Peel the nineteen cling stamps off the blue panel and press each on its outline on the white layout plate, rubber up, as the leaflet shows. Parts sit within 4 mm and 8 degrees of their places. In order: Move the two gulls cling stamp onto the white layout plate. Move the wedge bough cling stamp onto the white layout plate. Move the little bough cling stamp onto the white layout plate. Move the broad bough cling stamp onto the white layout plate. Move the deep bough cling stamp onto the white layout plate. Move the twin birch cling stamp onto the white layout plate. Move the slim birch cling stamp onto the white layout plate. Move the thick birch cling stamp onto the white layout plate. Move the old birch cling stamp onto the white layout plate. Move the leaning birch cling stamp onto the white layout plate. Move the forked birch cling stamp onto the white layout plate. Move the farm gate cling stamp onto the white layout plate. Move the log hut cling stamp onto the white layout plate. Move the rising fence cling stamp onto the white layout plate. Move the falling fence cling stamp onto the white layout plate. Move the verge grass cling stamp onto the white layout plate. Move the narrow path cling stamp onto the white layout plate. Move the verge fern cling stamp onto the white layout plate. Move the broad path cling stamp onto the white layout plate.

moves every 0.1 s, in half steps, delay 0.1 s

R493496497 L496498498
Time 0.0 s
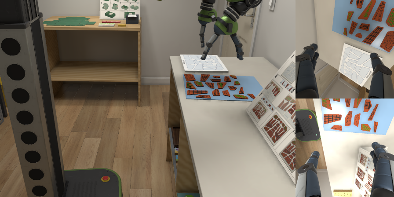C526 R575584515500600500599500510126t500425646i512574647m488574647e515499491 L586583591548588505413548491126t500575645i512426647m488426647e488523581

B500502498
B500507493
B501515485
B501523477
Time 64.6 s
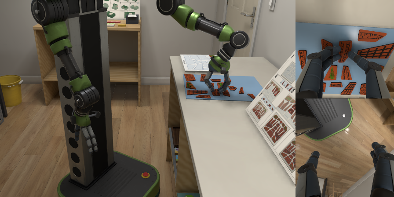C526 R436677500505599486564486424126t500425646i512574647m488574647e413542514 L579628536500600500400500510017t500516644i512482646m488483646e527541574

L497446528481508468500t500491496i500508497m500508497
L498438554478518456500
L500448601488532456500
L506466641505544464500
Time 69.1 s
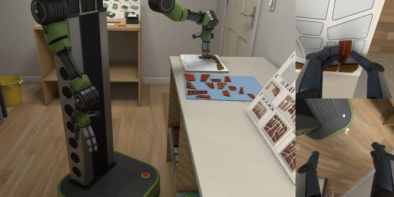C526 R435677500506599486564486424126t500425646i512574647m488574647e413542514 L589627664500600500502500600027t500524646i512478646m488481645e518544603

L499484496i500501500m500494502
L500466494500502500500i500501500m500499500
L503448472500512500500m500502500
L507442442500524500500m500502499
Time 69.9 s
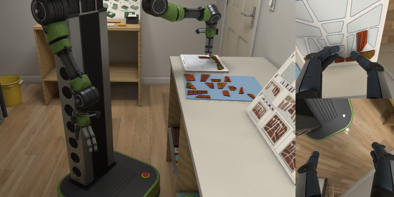C526 R435677500505599486564486424126t500425646i512574647m488574647e413542514 L592617645500600501528499596027t500523645i512479646m488478647e510547596

L529500327498578501500
L529500327498578501500
L527500327498580501500
L529500327498580499500
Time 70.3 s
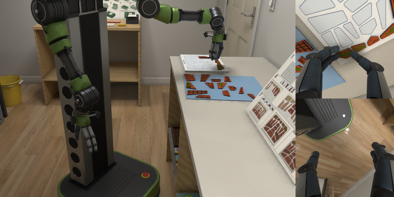C526 R435677500505599486564486424126t500425646i512574647m488574647e413542514 L597617616499600501567499574027t500523645i512479646m488478647e502548591

L529500327498580499500
L529500327498580499500
L529500327498578501500
L529500327498576501500
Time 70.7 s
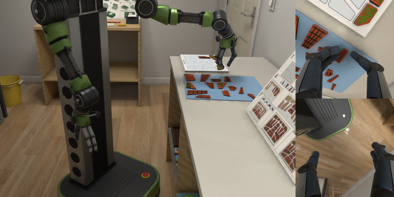C526 R435677500505599486564486424126t500425646i512574647m488574647e413542514 L603617583500600501595500530027t500523645i512479646m488478647e502548590

L531500326496574501500
L530502331496572501500
L528510346496564499500
L522522370498552499500
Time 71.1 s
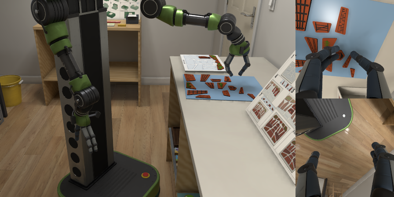C526 R435677500505599486564486424126t500425646i512574647m488574647e413542514 L608618554500600501599500488027t500523645i512479646m488478647e511547586

L514532413498534499500
L508538452498520501500
L501528481
L500514494
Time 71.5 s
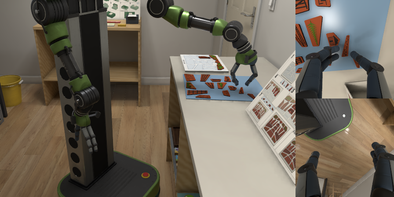C526 R436677500505599486564486424126t500425646i512574647m488574647e413542514 L610623543500600501596500472027t500523645i512479646m488478647e516545582

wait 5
L499498502
hold
hold
hold
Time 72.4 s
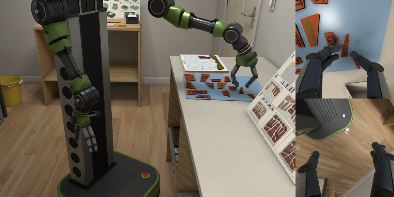C526 R435677500505599486564486424126t500425646i512574647m488574647e413542514 L610624543500600500596500472027t500523645i512479646m488478647e517545582

L501512502t500496500i500504500m500505500
L503524503t500495500i500505500
L503530503t500499500i500501500m500502500
L502524501t500495498i500504499m500505498
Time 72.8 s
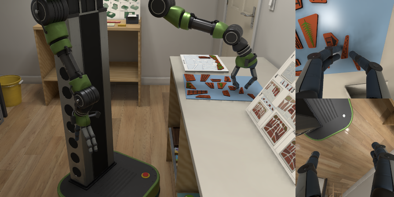C526 R435677500505599486564486424126t500425646i512574647m488574647e413542514 L610627543500600500596500472020t500519645i512482647m488482647e518545581

L500514500t500498499i500502499m500503499
Lt500493498i500505498m500505498
Lt500491497i500507498m500507498
Lt500490497i500507498m500508498
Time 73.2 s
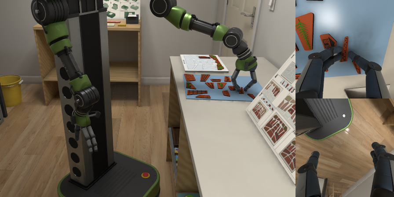C526 R435677500505599486564486424126t500425646i512574647m488574647e413542514 L610629543500600500596500472009t500513643i512487645m488487645e519545581

Lt500505503i500497502m500496502
Lm500494502
Lt500506503i500500502m500496502
hold
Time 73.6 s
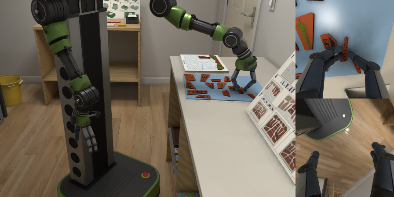C526 R435677500505599486564486424126t500425646i512574647m488574647e413542514 L610629543500600500596500472014t500516646i512486646m488485646e519545581

Li500505500
Li500505500
Li500505500
Li500502500
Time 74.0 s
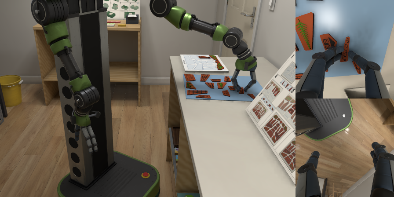C526 R435677500505599486564486424126t500425646i512574647m488574647e413542514 L610629543500600500596500472012t500517646i512491647m488484647e519545581

Lt500494497i500503498m500505498
Lt500493497i500503498
Li500503498m500505498
L498498501
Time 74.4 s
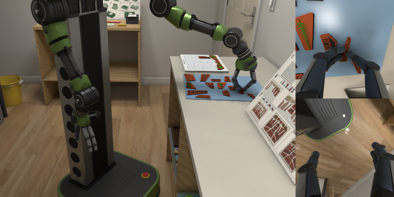C526 R435677500505599486564486424126t500425646i512574647m488574647e413542514 L610629543500600500596500472004t500511644i512493645m488488645e519545581

Lt500497499i500502499
L498496501i500502499m500502499
Lt500496499i500503499m500503499
L498494501i500504499m500504499
